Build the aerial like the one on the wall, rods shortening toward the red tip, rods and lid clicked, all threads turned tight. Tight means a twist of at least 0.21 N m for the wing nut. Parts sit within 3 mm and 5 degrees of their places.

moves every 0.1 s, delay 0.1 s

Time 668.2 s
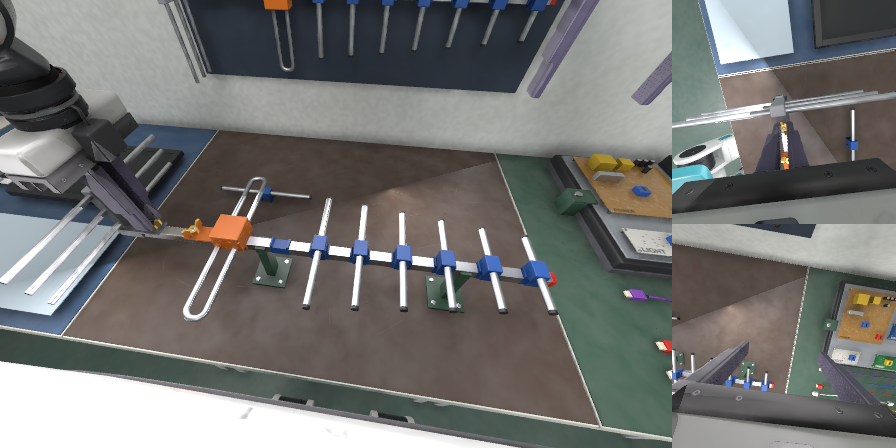C552 R588543339500600500599500486128e606502271 L428580312500600500514501599003e371522265 E508552

L500500500500504500500
L500500500500523500500
L500500500500543500500
L500500500500551500500
L500500500500553500500e500498499
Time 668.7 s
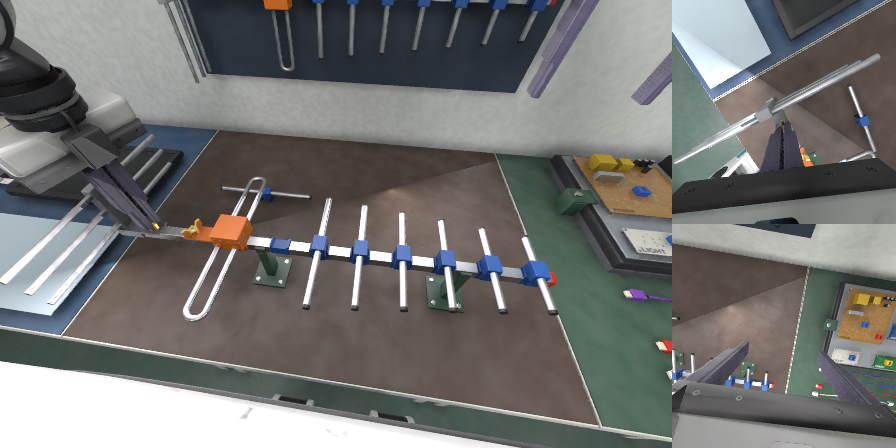C552 R588543339500600500599500486128e606502271 L428580312499600500563500578003e371523265 E508552

L500499500500553500500
L500499500500553500500
L500499500499554500500
L500499500499554500500
L499499499500553500500
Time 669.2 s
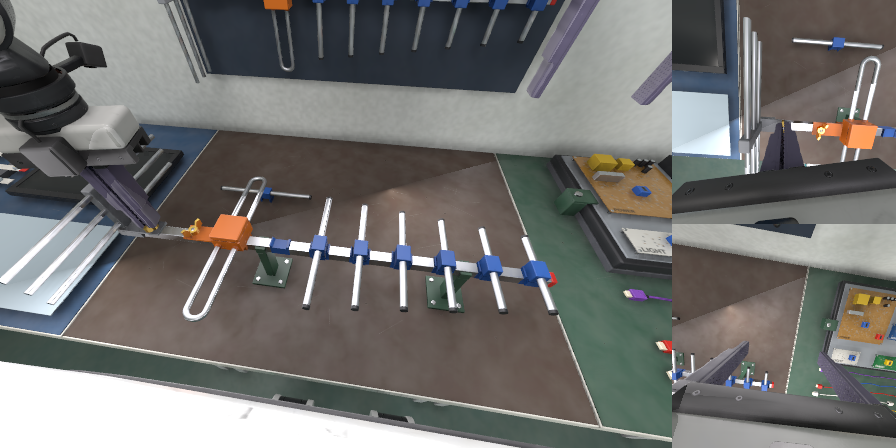C552 R588543339500600500599500486128e606502271 L428580312500600500599500487003e371524265 E508552

L499499499500550500500e500499499
L499499500500532501500
L499499500500513501500
hold
hold
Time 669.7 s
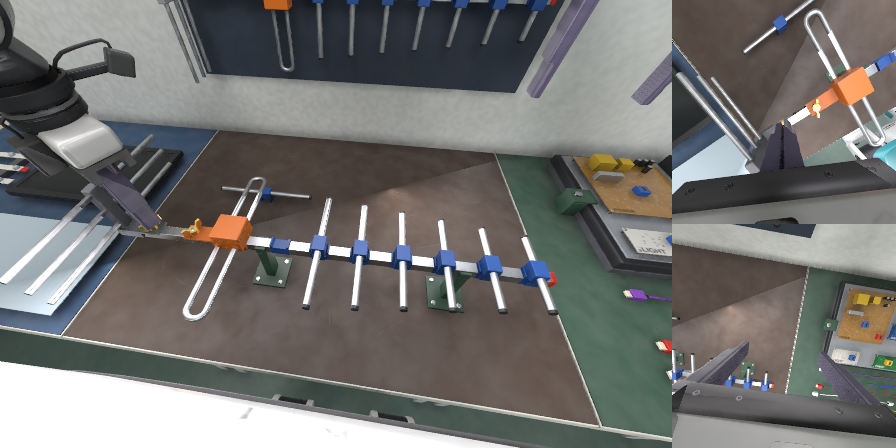C552 R588543339500600500599500486128e606502271 L428580312500600500583500444003e371523264 E508552

L499499500500502500516
hold
hold
L499499500500502501500
hold
hold
